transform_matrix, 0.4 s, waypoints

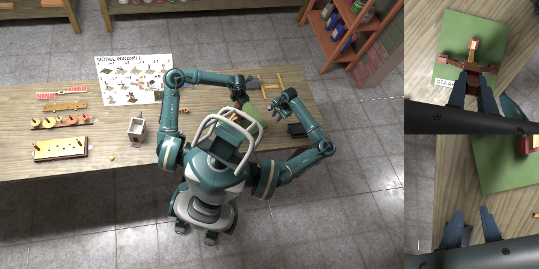R 485 -236 168, -1 0 -100, 65 76 -1, 28. L 460 -17 243, 20 -17 -96, -64 -77 0, 17. Base. Camera -432 19 1472, 46 7 -88, 28 -96 7
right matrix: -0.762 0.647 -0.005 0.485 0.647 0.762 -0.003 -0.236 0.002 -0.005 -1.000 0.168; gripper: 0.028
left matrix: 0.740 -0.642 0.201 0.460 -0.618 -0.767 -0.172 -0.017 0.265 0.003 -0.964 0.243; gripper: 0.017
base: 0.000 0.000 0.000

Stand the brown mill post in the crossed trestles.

right matrix: -0.762 0.647 -0.005 0.485 0.647 0.762 -0.003 -0.236 0.002 -0.006 -1.000 0.168
left matrix: 0.728 -0.643 0.238 0.454 -0.608 -0.766 -0.209 -0.011 0.317 0.008 -0.948 0.231; gripper: 0.000
